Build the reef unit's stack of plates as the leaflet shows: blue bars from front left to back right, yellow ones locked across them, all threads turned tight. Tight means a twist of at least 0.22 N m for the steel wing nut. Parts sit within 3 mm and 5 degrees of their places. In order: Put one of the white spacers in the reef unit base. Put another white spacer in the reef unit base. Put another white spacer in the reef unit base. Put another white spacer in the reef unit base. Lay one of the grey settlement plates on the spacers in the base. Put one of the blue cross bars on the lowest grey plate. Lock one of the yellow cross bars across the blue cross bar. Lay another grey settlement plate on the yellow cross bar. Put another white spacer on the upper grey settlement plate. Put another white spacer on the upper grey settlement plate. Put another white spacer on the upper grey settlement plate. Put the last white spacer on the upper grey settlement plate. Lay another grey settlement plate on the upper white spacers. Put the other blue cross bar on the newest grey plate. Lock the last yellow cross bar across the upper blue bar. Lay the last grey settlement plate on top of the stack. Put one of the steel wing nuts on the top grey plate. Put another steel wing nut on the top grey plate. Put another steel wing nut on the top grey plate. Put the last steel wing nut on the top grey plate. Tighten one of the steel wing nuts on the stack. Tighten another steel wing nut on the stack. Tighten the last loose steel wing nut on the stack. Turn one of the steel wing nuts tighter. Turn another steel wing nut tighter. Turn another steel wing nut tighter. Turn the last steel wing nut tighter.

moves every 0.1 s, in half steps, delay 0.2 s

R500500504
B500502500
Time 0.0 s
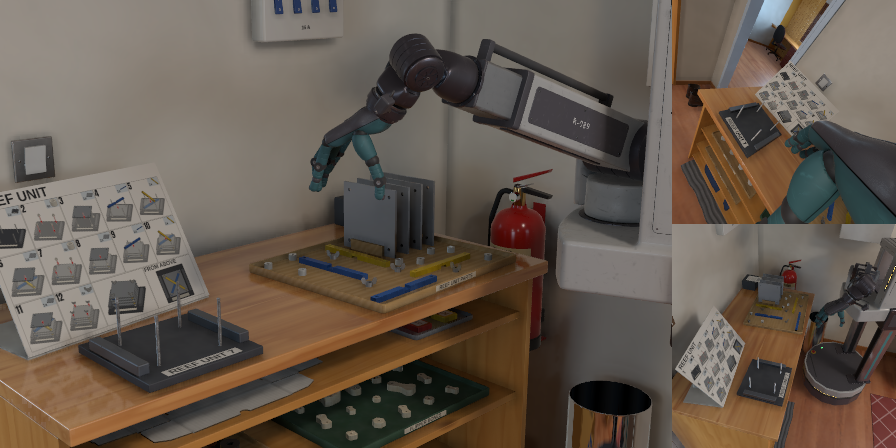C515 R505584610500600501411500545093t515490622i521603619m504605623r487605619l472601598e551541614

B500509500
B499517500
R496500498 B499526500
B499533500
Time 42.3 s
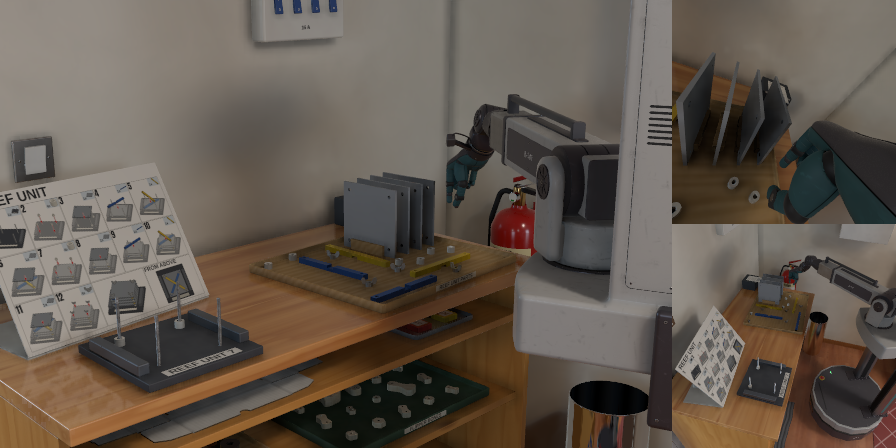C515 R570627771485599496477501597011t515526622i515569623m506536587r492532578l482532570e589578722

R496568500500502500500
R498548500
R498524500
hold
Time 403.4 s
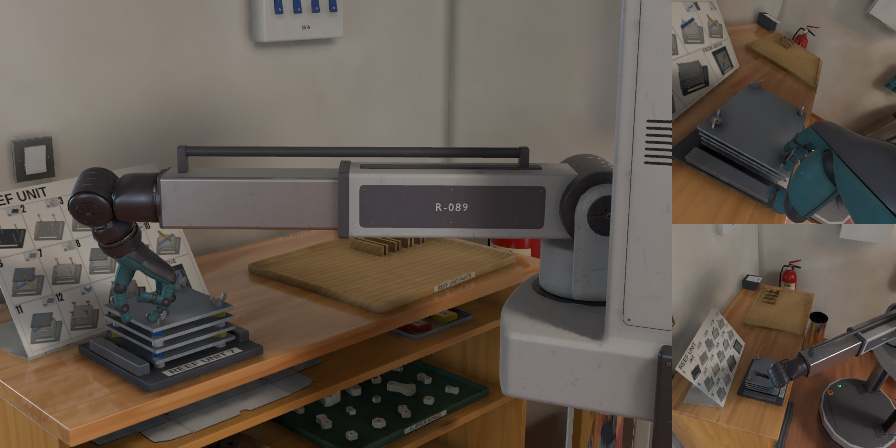C515 R423632598478598502572515568042t515527622i519599620m506569623r491531578l481532570e446576572

R505460510500486498500i500492502
R508470529500458494500i499493502
R511486547499430492500
R514494557499414490500
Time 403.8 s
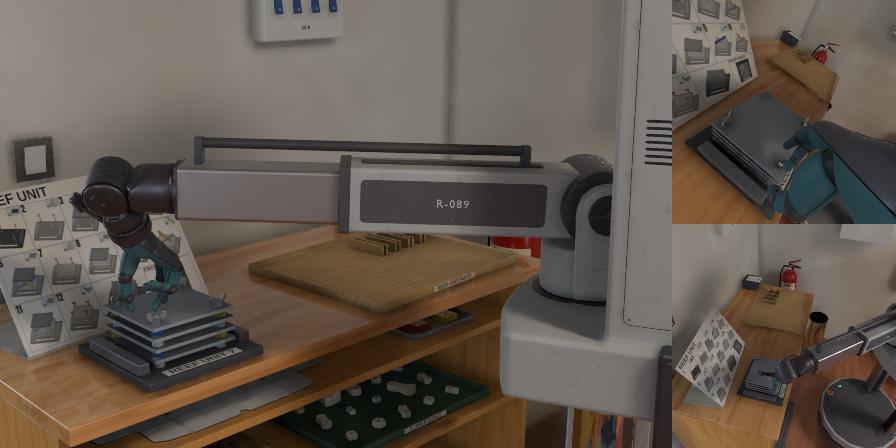C515 R424626598478598499562514577041t515527622i522597621m507568623r491531578l481532570e450572571

R515494561501406490500
R515496563501404490500
R513496563501404488500
R513496561503404490500
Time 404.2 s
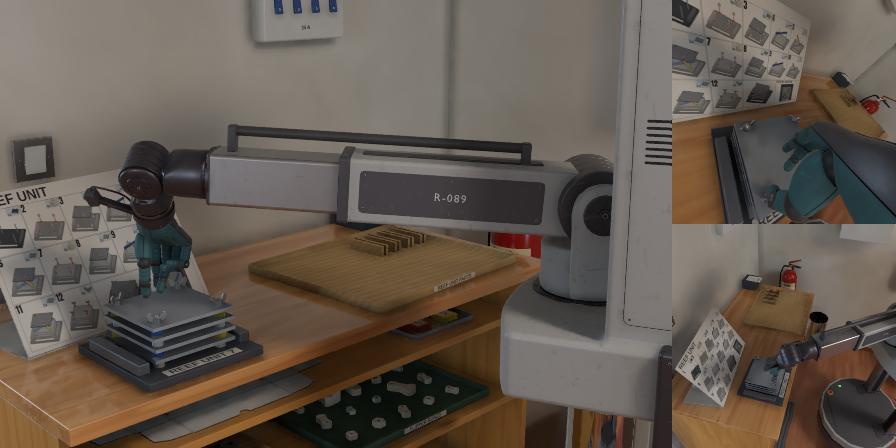C515 R426624609491599488507513599039t515527622i521594622m507568623r491531578l481532570e462570582

R513498561503402492500
R516502559507404492500
R516504559508404497500
R516506559510402499500
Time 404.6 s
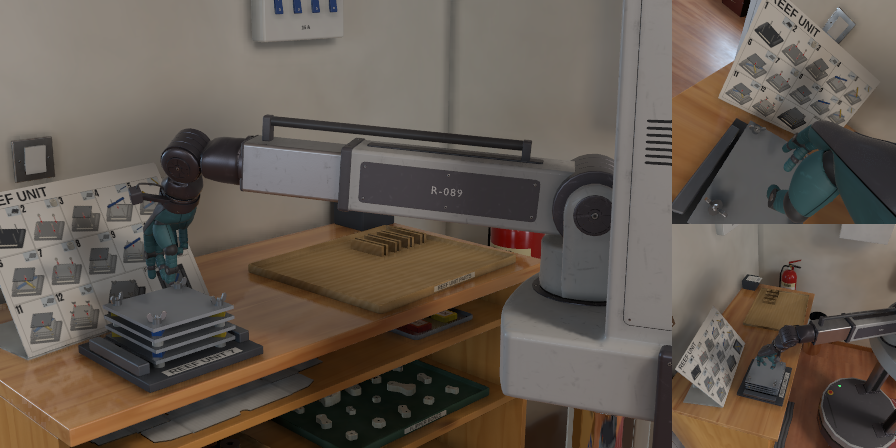C515 R429623623509599489440515578039t515527622i521593622m507568623r491531578l481532570e473568600

R516506559512404499500
R518508557512406501500
R520508558512406501500
R518508553512412501500
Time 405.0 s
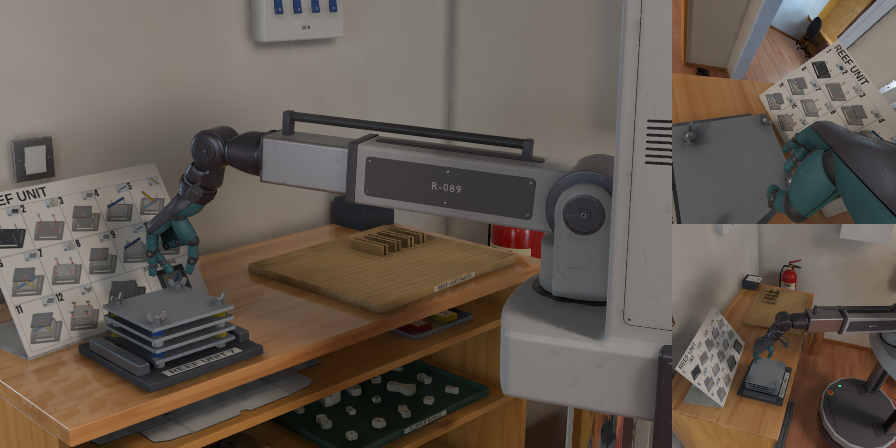C515 R432624636515599506403514519039t515527622i521593622m507568623r491531578l481532570e480569618

R517508547510422501500
R513510537508440499500
R508510525506460498500
R505506512502480500500
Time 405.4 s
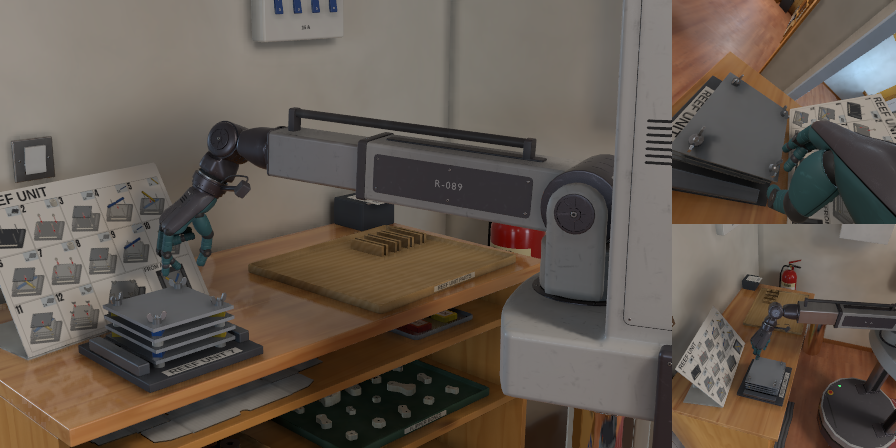C515 R435626648505598521411514456039t515527622i521593622m507568623r491531578l481532570e481571637

R504502504
hold
hold
R502510498502504500500
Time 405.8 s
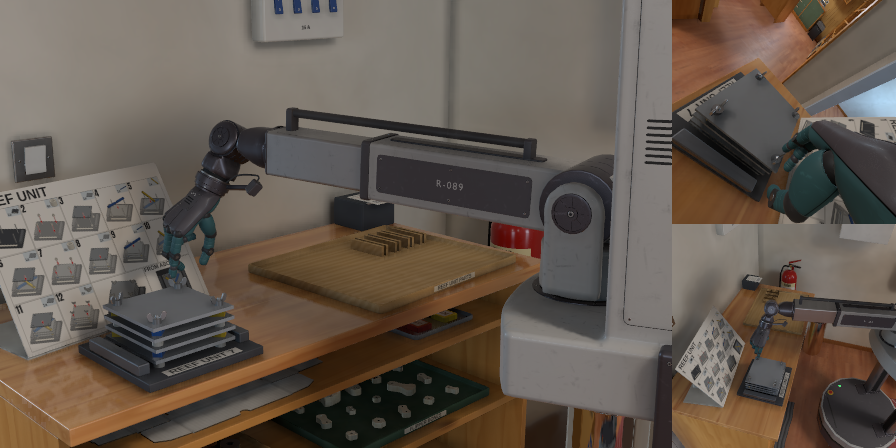C515 R436627651501597524421516441039t515527622i521593622m507568623r491531578l481532570e480572642

R502520496
R502522496500502500500
R502518498500506500500
R504510494498530498500
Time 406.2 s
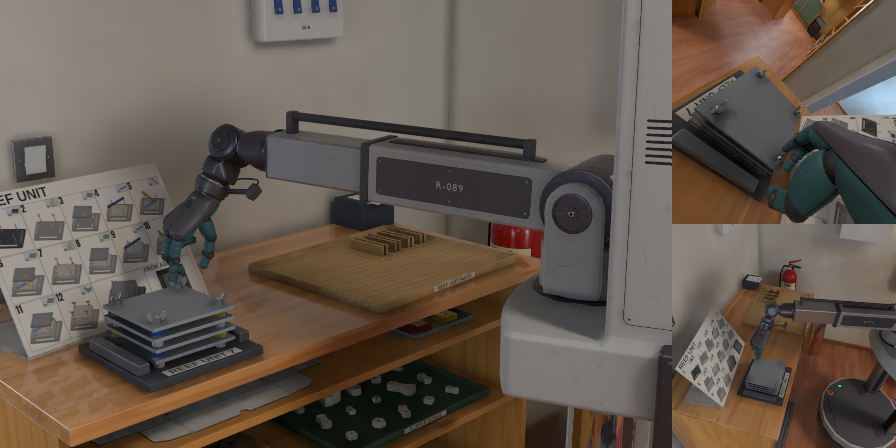C515 R436630651502597525420516442039t515527622i521593622m507568623r491531578l481532570e481573641

R507504486494558498500
R505502484490568497500
R503500484490570497500i500498500
R503500484488570499500i500496501
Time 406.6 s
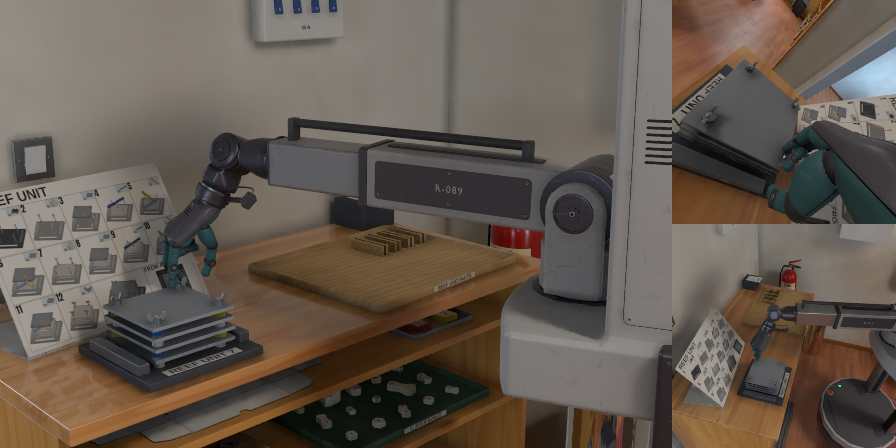C515 R437632649509597522409517462039t515527622i521593622m507568623r491531578l481532570e482575637

R501500484488570501500i499494501
R499500486488572503500i499491501
R497500486486572505500i499490501
R497500486486570505500i498492501
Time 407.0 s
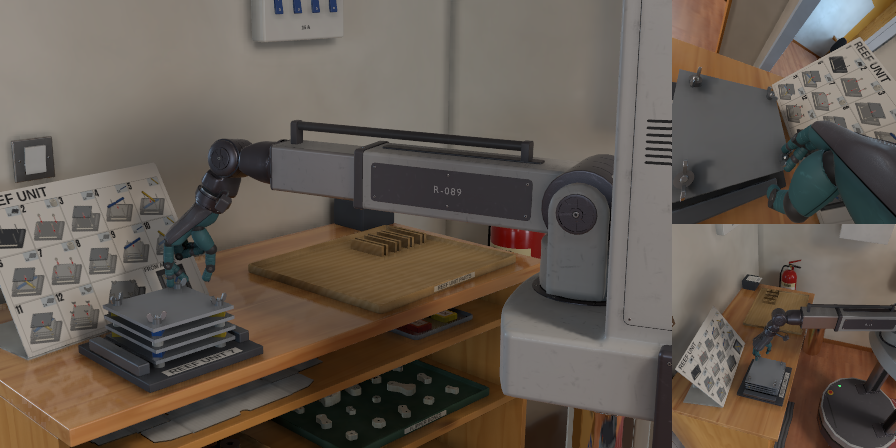C515 R437632645517598506402516512038t515527622i521591622m506568623r491531578l481532570e483575628

R497500488487570507500i498493501
R495502488489570509500i497493501
R495502488491570509500i497496500
R493500489493570510500i497501499
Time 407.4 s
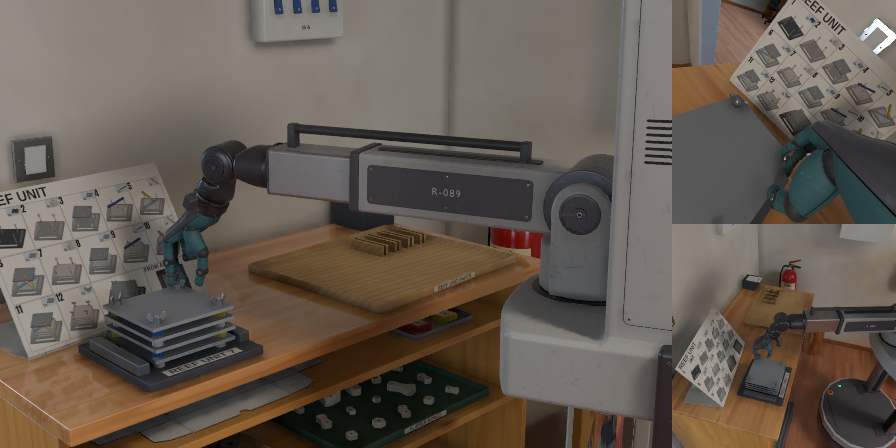C515 R435632642510599488421516559037t515527622i521589623m506568623r491531578l481532570e481576621

R493502489493572510500i498506499
R491502491495572510500i499509498
R488500495497570510500i500510497
R488500499499570508500i501510497
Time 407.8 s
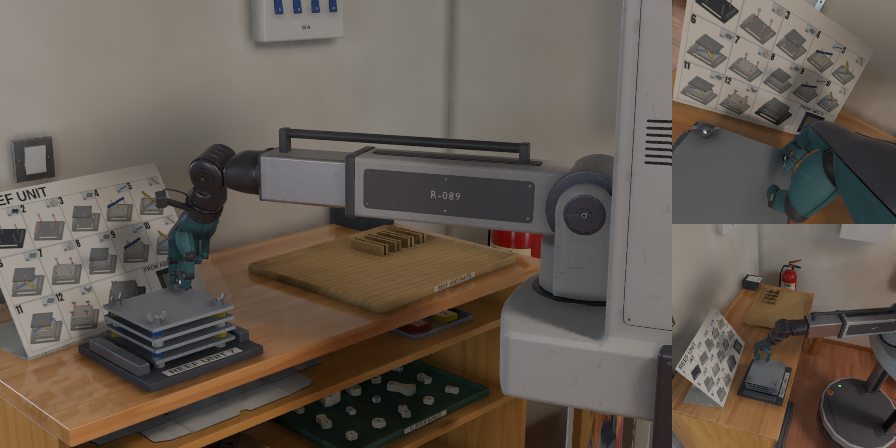C515 R433632640496598481455515588037t515527622i520590623m506568623r491531578l481532570e478577613

R486502499500570506500i502506498
R486500501500572504500i501499500
R486500503500572502500i500493502
R484500505500570500500i499494502
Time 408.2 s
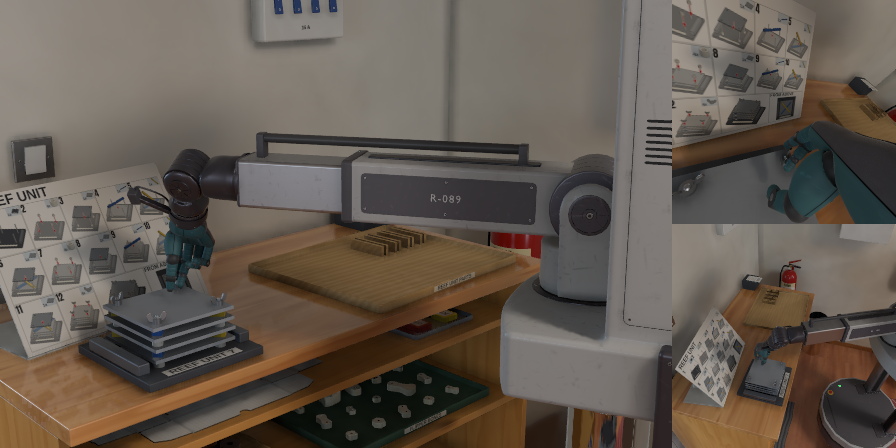C515 R429632639480597487505515599043t515527622i522601620m507568623r491531578l481532570e468577607

R485500507500570498500i499496501
R485500509496570496500
R487500511494570496500i499498500
R489500515492570495500
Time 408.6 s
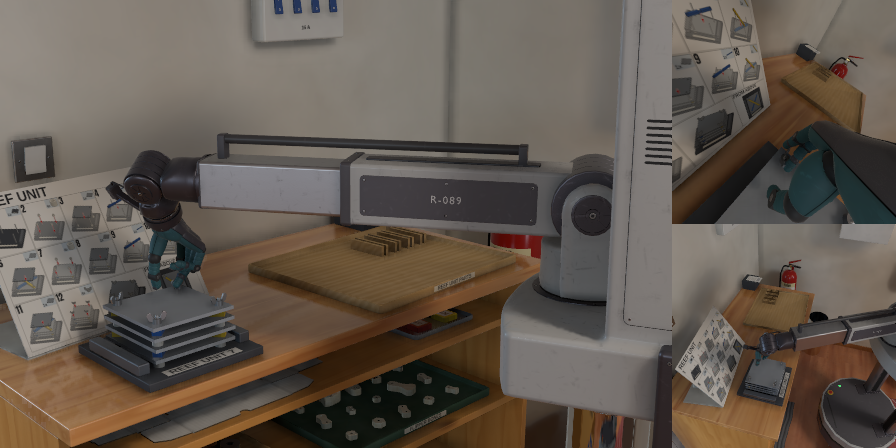C515 R425632641475597501561514578042t515527622i523599621m506568623r491531578l481532570e452577606

R491500515492566497500
R495500510494540498500
R500500504498514500500i499498501
Rm500499500
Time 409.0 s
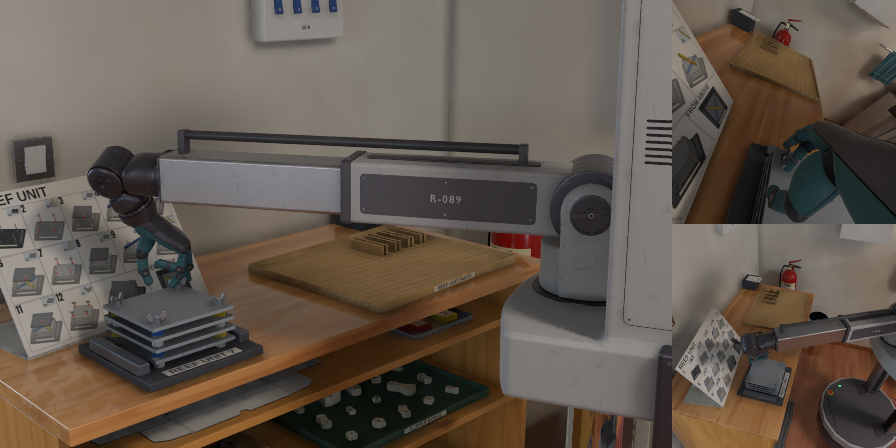C515 R423632644481598509592514537042t515527622i523599620m506568623r491531578l481532570e436576615

Ri499498501
R502500500498496500500
R504500494502480500500i499499500
R505500490504466502500
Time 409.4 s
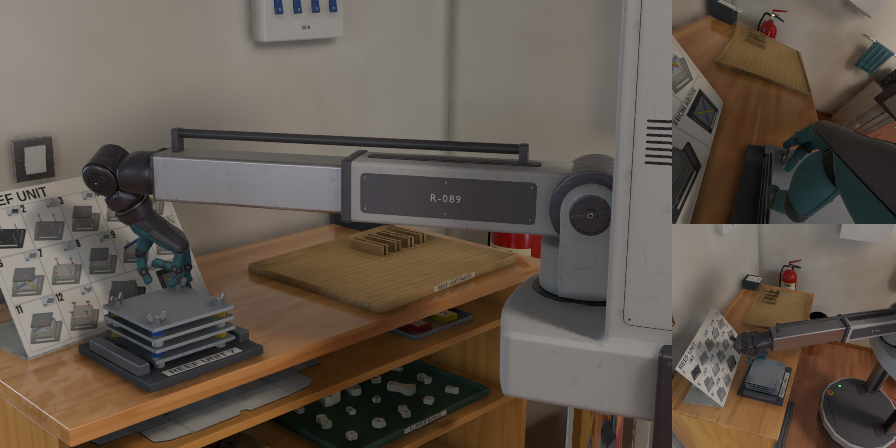C515 R422632644482598510594514531042t515527622i523600620m506568623r491531578l481532570e435576617

R504494494502476502500i500496501m500501500
R504486498502490500500m500501500
R504472502500492500500
R506462502500484500500
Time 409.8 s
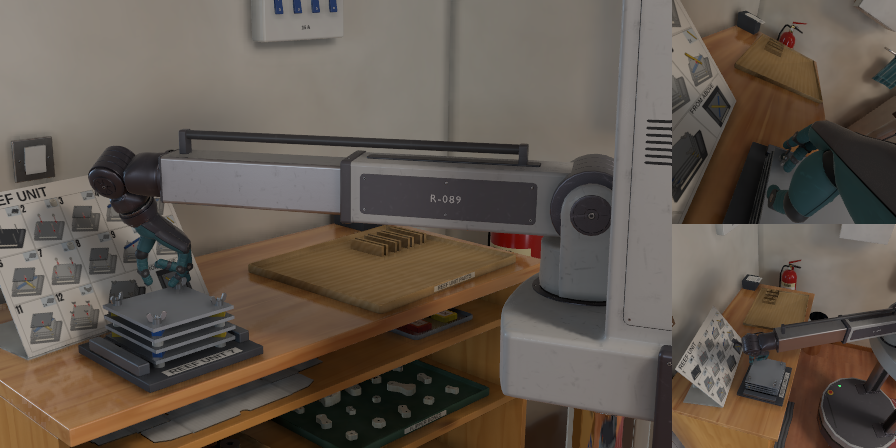C515 R423632643480598508587515546042t515527622i522599621m506567623r491531578l481532570e439576613

R510472507498458496500
R511488509497430492500
R513498511497414490500
R513500511499408490500
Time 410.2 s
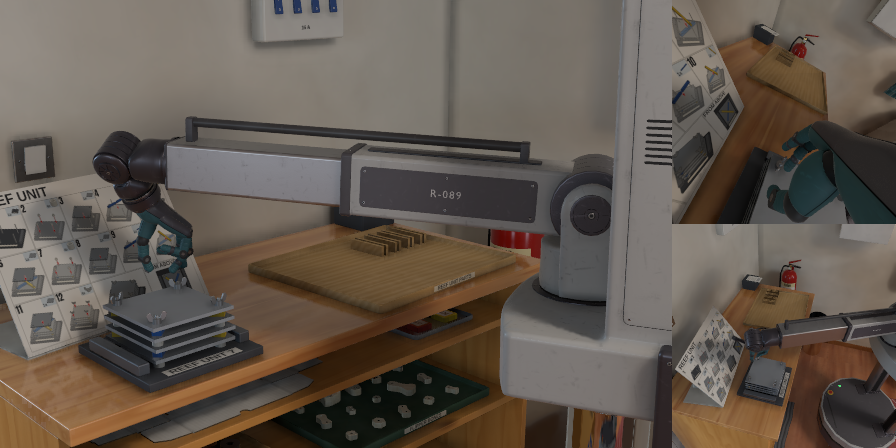C515 R423625643480598504578513561040t515527622i523596621m506568623r491531578l481532570e442570612

R513502511499404490500
R513502511497404490500
R513500509497404490500
R513500509497404492500
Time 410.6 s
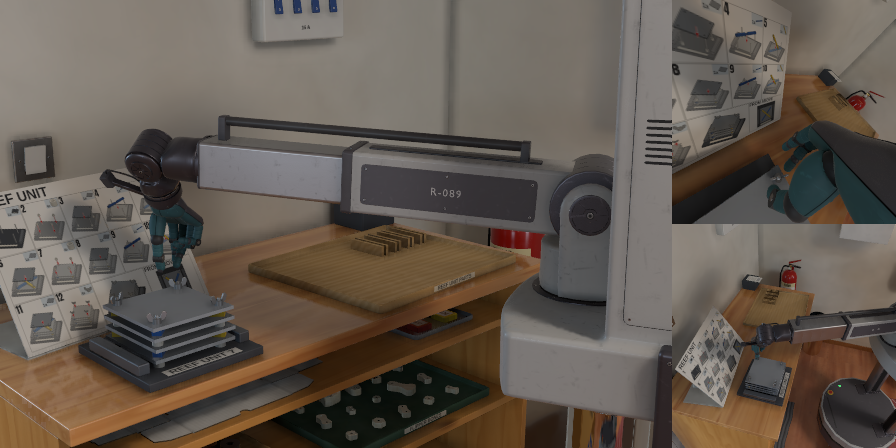C515 R426625645491599491523511597040t515527622i523595621m506568623r491531578l481532570e456570612

R514502507499404492500
R513502509503402492500
R514502507506404496500
R516504505508404499500
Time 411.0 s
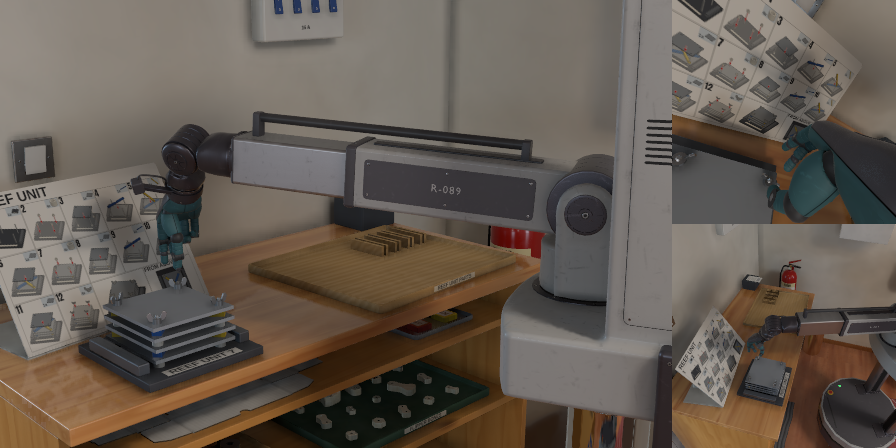C515 R429625647509599488453514587040t515527622i523595621m506568623r491531578l481532570e469570618

R516504505510404499500
R516504505510404499500
R516504505510406499500
R518504505508406499500
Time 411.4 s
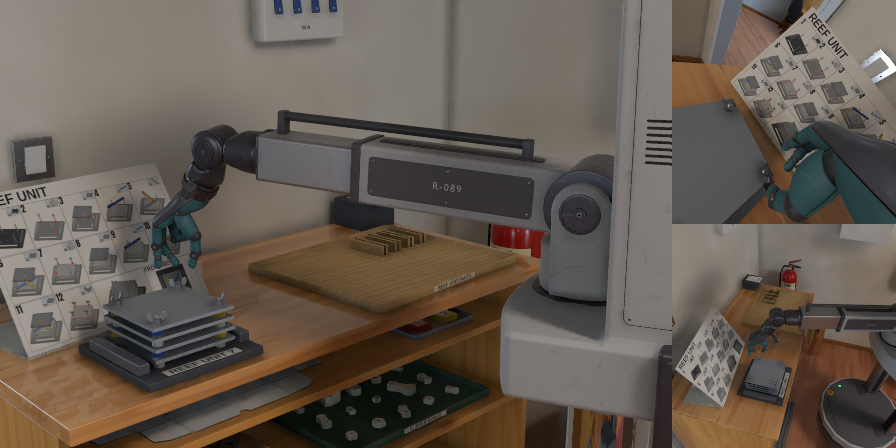C515 R432626649516599505407513534040t515527622i523595621m506568623r491531578l481532570e478571626

R518504505508412499500
R516506505506420498500
R512508505504440498500
R508508503502462500500
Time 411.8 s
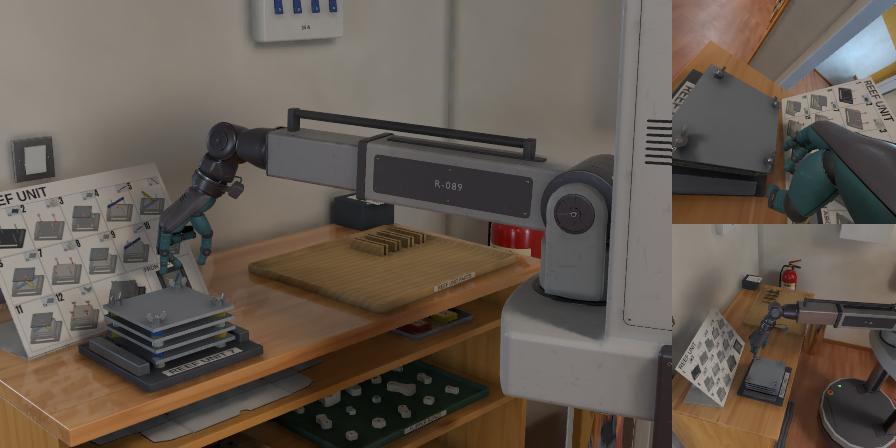C515 R434626650509598520404514475040t515527622i523595621m506568623r491531578l481532570e481571637

R506506502500482500500
R504504500500494500500
R502502500
hold
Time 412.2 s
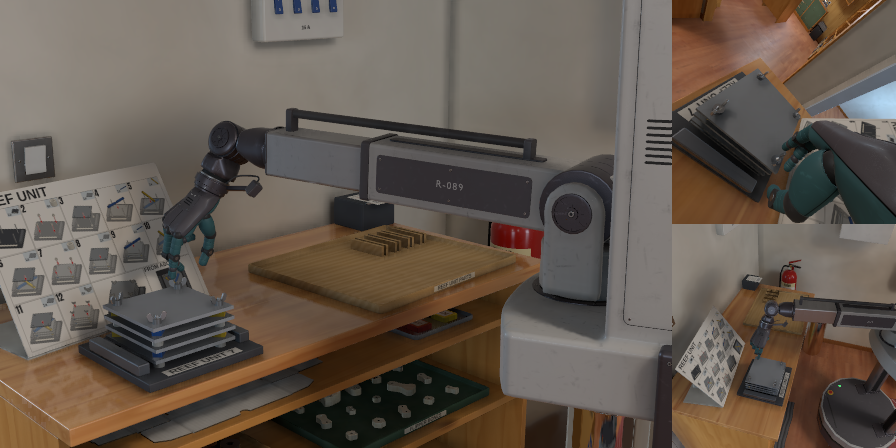C515 R436628651501597525422516440040t515527622i523595621m506568623r491531578l481532570e480572642

hold
R502508502500498500500
R502516504500496500500
R504520504
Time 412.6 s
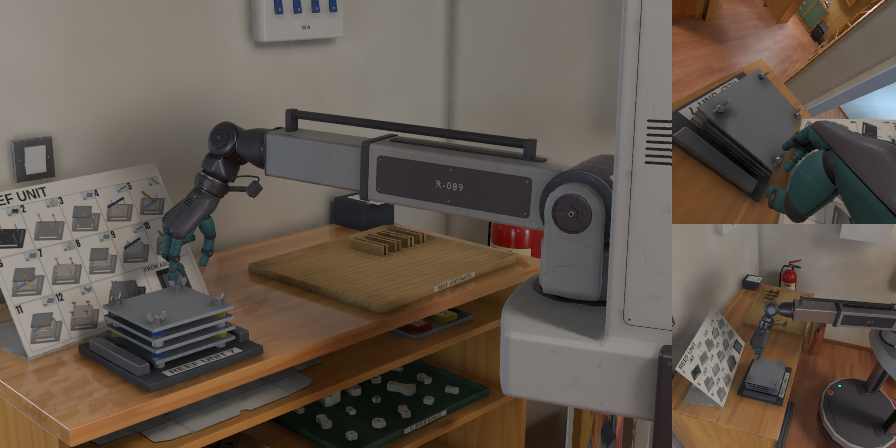C515 R436628651501597525423516439040t515527622i523595621m506568623r491531578l481532570e480572642

R504518500498504500500
R504510494496528500500
R507504488494552498500
R507502484494564498500
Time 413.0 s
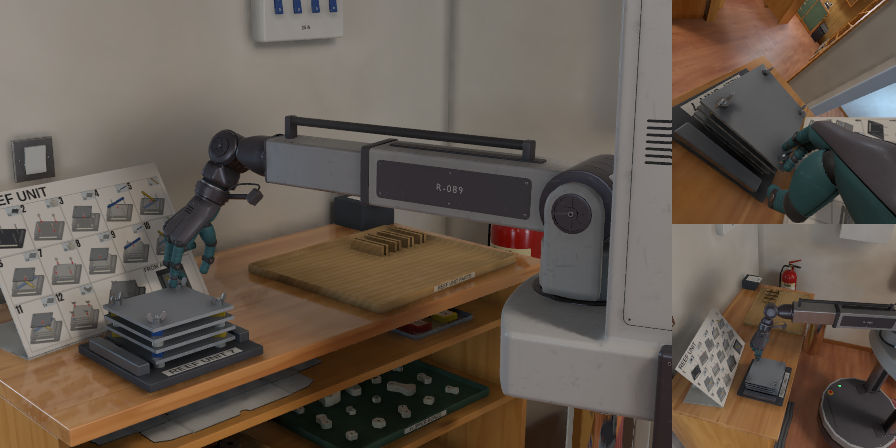C515 R436632652501597525423516439040t515527622i523595621m506568623r491531578l481532570e480575643

R505500482492566497500
R503500484490566497500
R501500484488568499500
R501500484488568501500
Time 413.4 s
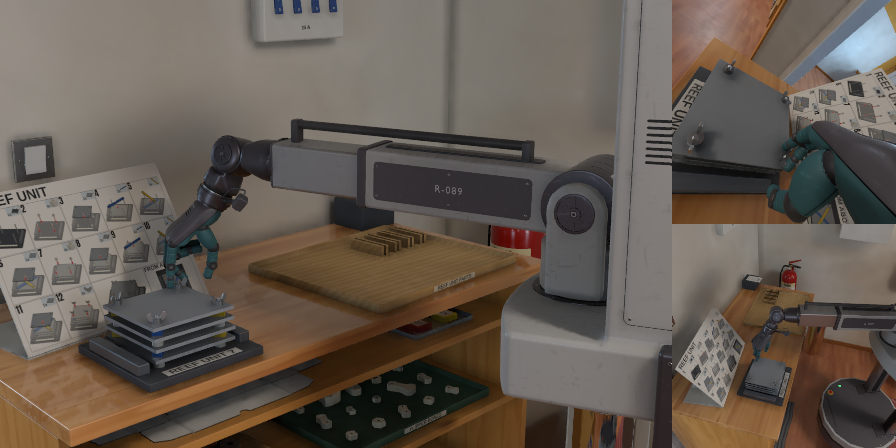C515 R437632648513598515403516483040t515527622i523595622m506568623r491531578l481532570e483576634

R499500486488566501500
R497500486488566503500
R497500486488566505500
R495500488487568507500
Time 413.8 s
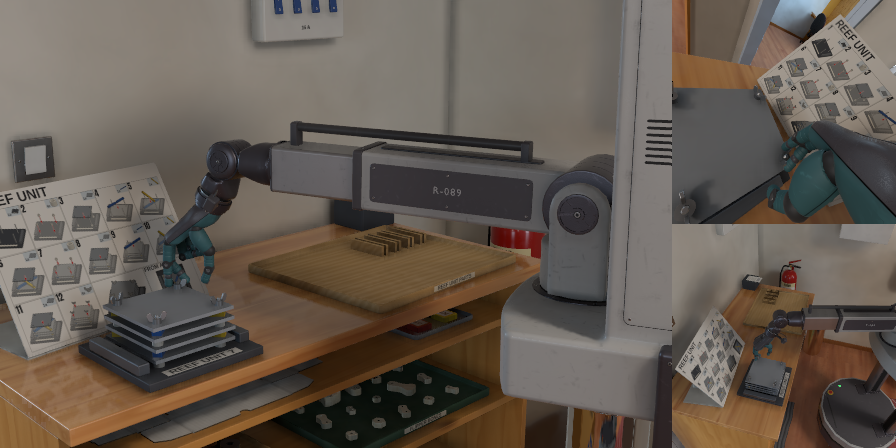C515 R437632645517599500405516526040t515527622i523595622m506568623r491531578l481532570e483576627

R493500487489568509500m500499500
R493500489491568509500i500499500
R491500489493566510500
R491500491493566512500
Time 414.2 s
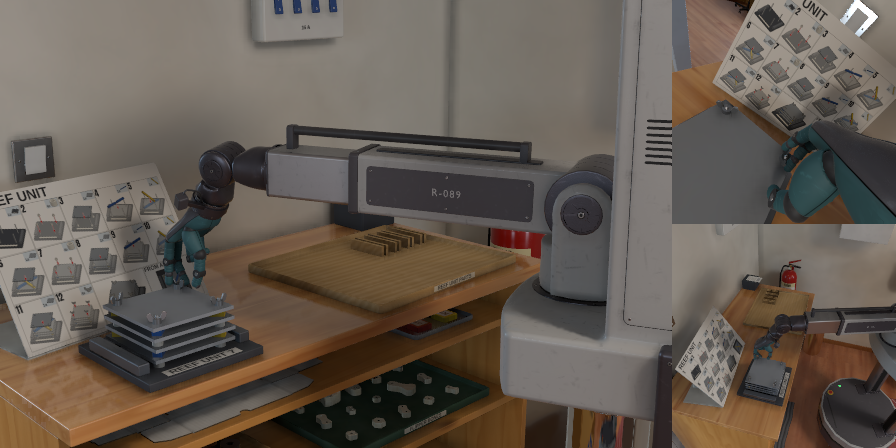C515 R435632641506598484433516572040t515527622i523595622m506568623r491531578l481532570e481576620

R489500491495566510500i500501500
R488502493497566508500
R486502495499568508500
R486500499500568506500i500499500
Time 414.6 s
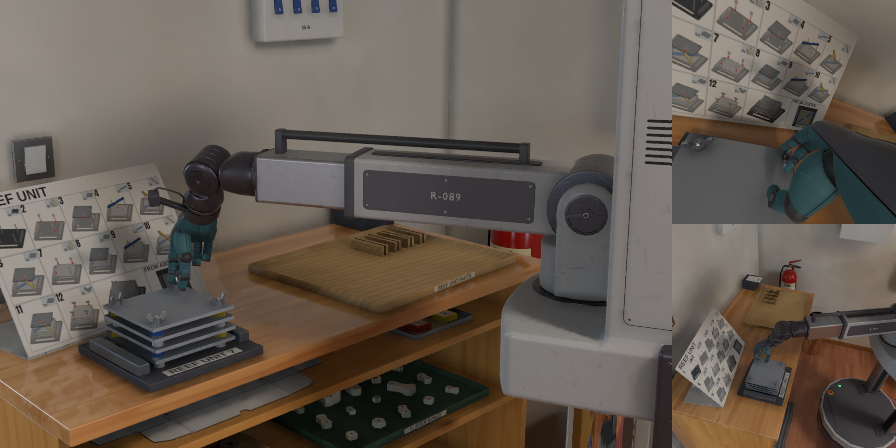C515 R432632639491598481469516594040t515527622i524595621m506568623r491531578l481532570e477577612

R486500499500566504500m500501500
R484500501502566504500
R484500503502566502500
R485500507500568500500m501500500
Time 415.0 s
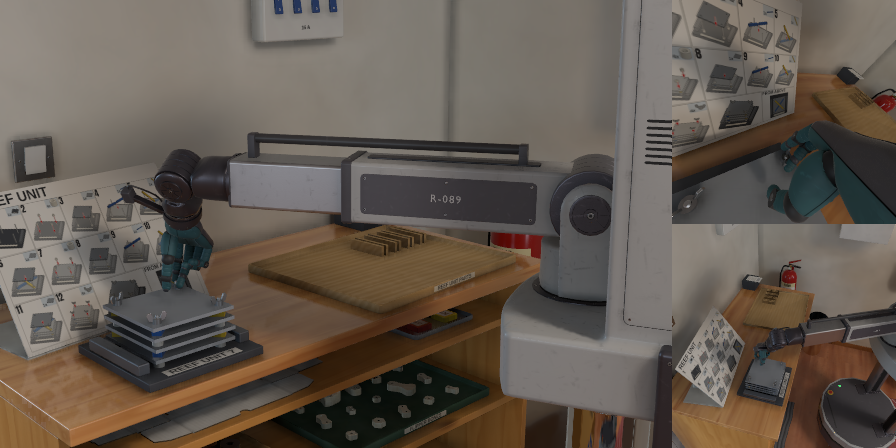C515 R428632639477597490524515596040t515527622i525595622m506568623r491531578l481532570e466577607

R485500509498566498500
R487500511496566496500
R487500515494566496500m500499500
R489500517492566497500
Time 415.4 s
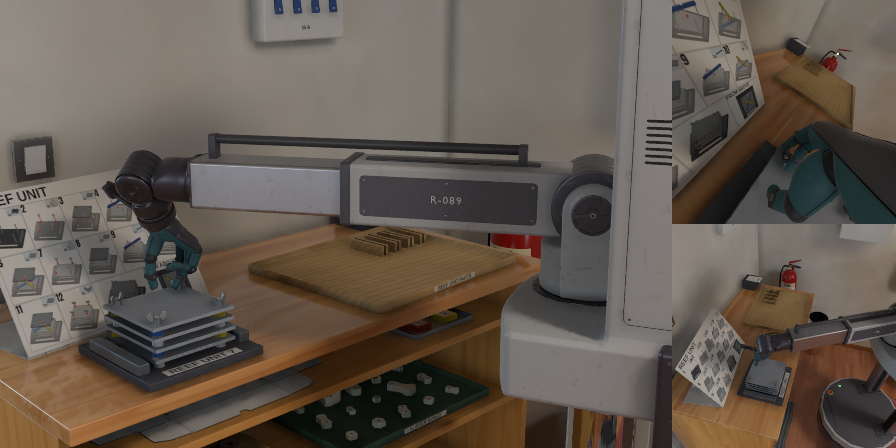C515 R424632641476597503568515572040t515527622i525595622m506568623r491531578l481532570e451577607

R493498518492562497500i499501500
R497500512494538498500
R500500506498514500500
Ri498501500m501498499
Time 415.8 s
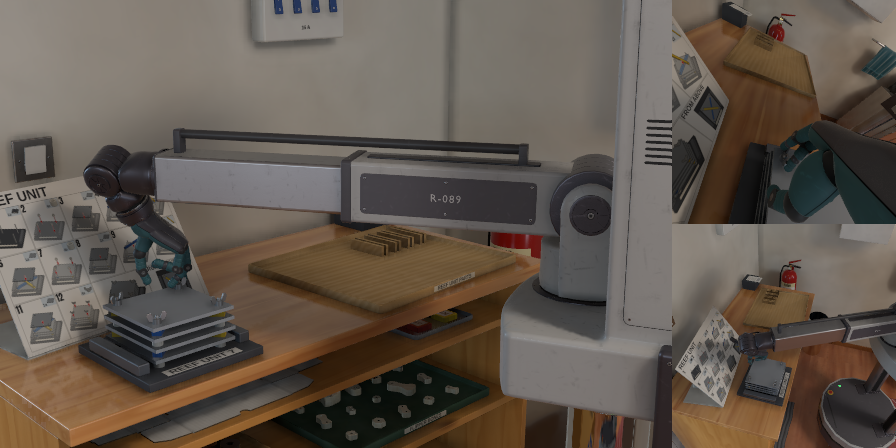C515 R422632644482598509593515533040t515527622i526595622m505569623r491531578l481532570e436576616

hold
R504500500500492500500m501497499
R511500493504458502500
R515500483508428507500
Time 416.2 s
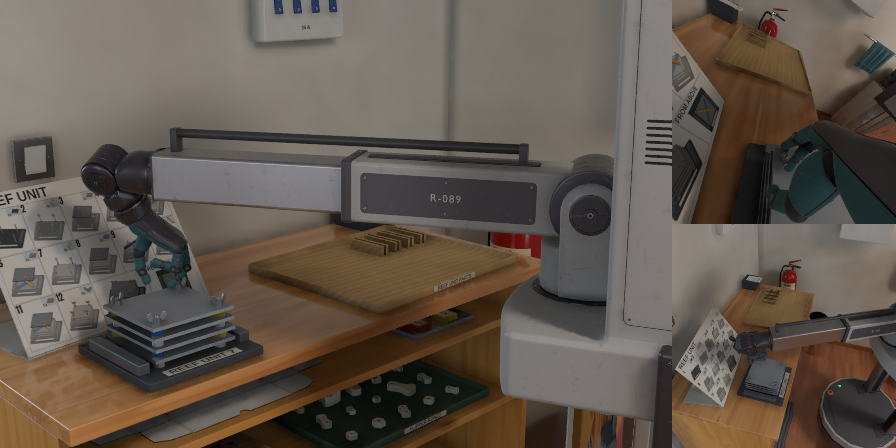C515 R422632644482598509594515532040t515527622i526595622m505569623r491531578l481532570e434576617

R513494487506448504500i500498500m501500500
R504484496502480500500
R500470500500492500500
R504462502500486500500
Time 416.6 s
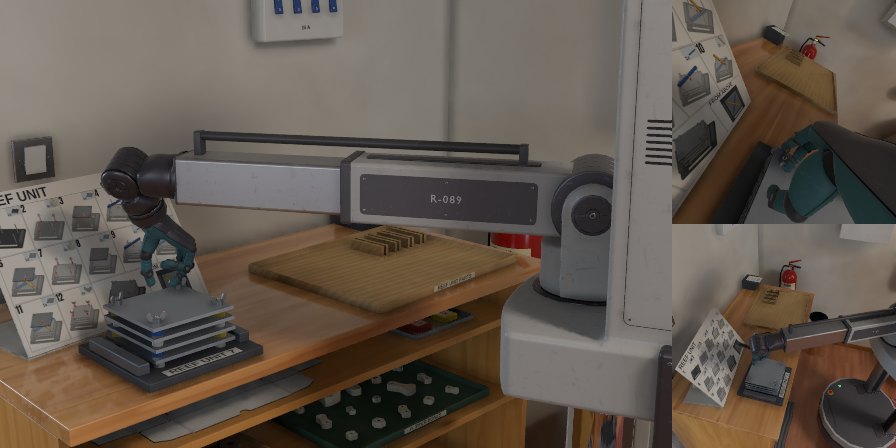C515 R424631641477597505576515563039t515527622i524594622m507567622r491531578l481532570e445576609

R508472507500458496500
R511486511501430492500
R513498513499414490500
R511502515499406488500
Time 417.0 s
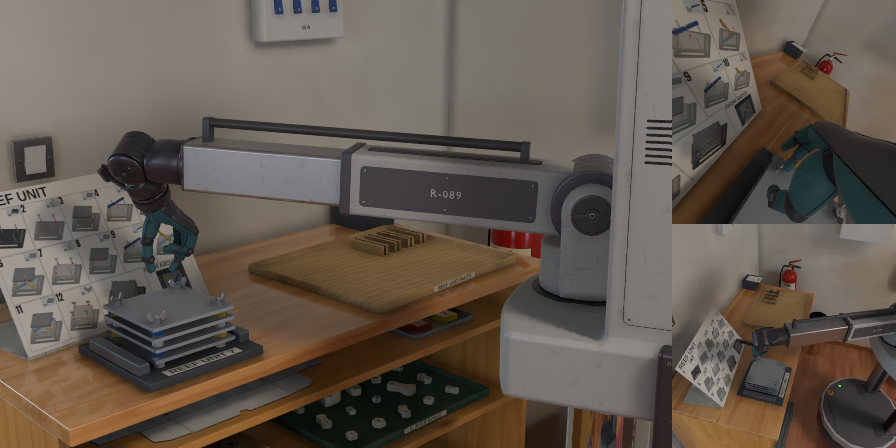C515 R424625642479598499559513579039t515527622i524593622m507567622r491531578l481532570e448570609

R511502515501404488500
R511500513501404490500
R513500513499404490500
R511502513499404488500
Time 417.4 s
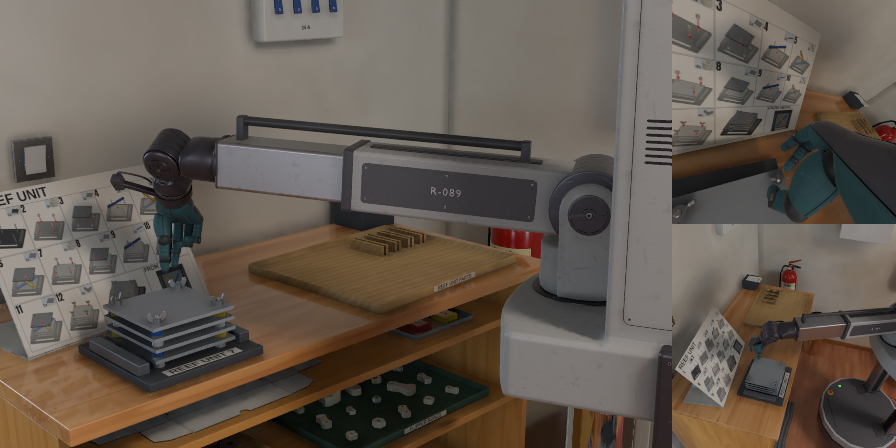C515 R426625644494599488494511599039t515527622i525593622m507567622r491531578l481532570e461570612

R511502511503404490500
R511502511504404494500
R513502509508404497500
R515504509510404501500
